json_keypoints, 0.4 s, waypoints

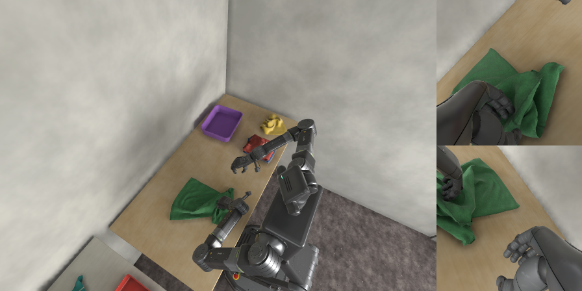R 333 -261 102, 1 0 -100, 86 51 1, 30, tips 15 24 124, 21 69 125, 4 69 125, -13 70 122, -28 72 109. L 304 -41 32, 0 0 -100, -98 20 0, 25, tips 15 -27 124, 21 -67 125, 4 -66 125, -13 -66 122, -27 -68 109. Base. Camera 76 456 1383, 30 -52 -80, -87 -50 0
{"right": {"points": [331.9, -261.4, 222.4, 310.9, -273.9, 102.3, 354.4, -248.5, 102.6], "thumb": [15.0, 24.0, 124.4], "index": [21.0, 69.5, 125.5], "middle": [4.1, 69.3, 125.2], "ring": [-12.8, 70.2, 121.9], "little": [-27.8, 72.1, 109.3]}, "left": {"points": [304.3, -40.9, 152.4, 282.3, -36.4, 32.4, 326.1, -45.2, 32.4], "thumb": [15.3, -27.0, 124.3], "index": [20.8, -67.3, 125.2], "middle": [4.1, -66.2, 125.1], "ring": [-12.6, -66.3, 121.6], "little": [-27.3, -67.6, 109.1]}, "base": [0.0, 0.0, 0.000]}

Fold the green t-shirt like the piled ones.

{"right": {"points": [333.1, -261.6, 222.4, 310.3, -274.1, 102.4, 354.5, -248.2, 102.3], "thumb": [15.8, 22.8, 123.7], "middle": [4.1, 69.4, 125.3], "little": [-28.0, 71.6, 109.4]}, "left": {"points": [304.2, -40.8, 152.4, 288.3, -37.5, 32.4, 320.0, -44.2, 32.4], "thumb": [15.3, -33.0, 124.3], "index": [20.7, -60.0, 125.3], "middle": [4.1, -58.2, 125.2], "ring": [-12.6, -58.4, 121.6], "little": [-27.6, -59.6, 109.1]}, "base": [-0.2, 0.1, 0.000]}
